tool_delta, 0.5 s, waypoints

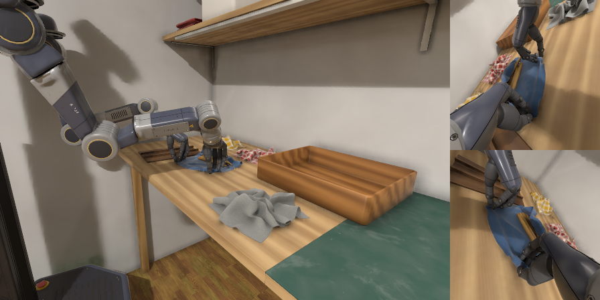R -49 295 818, 0 100 2, 11 -2 99, 8, tips 15 32 124, 21 57 125, 4 54 126, -13 55 122, -27 57 109. L -188 295 933, 1 100 0, -100 1 8, 0, tips 15 -37 125, 21 -51 126, 4 -54 126, -13 -52 122, -28 -55 110. Base. Camera 1070, 0 27 96, 100 -1 0

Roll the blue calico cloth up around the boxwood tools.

R500503501501500500492t500508500i500490499m500493500r500493500l500492500 L500498501500500500499t500487497i500504498m500507499r500505499l500507500
